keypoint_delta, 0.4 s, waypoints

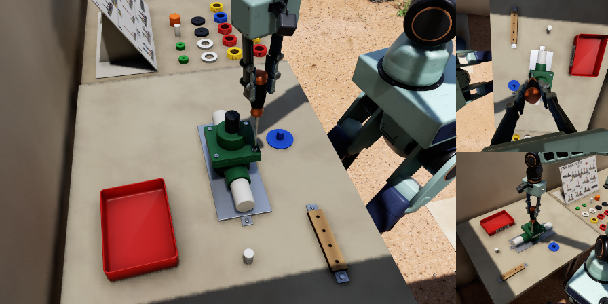R 61 446 574, 1 100 0, -85 1 -53, 32. Base. Camera 717, 0 74 67, 100 -1 0

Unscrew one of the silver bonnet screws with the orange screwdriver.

R501502500466500513528499484 B500500500
